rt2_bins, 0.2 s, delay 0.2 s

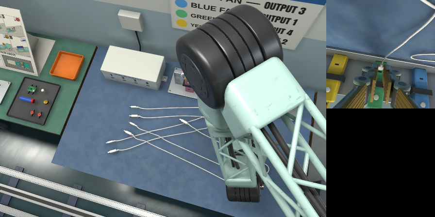R 330 -620 63, -4 -82 -57, 100 -3 -3, 11. Base. Camera 480 -255 1060, 15 -31 -94, -97 -21 -9

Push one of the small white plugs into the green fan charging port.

0 128 123 127 128 128 128 246 128 128 128
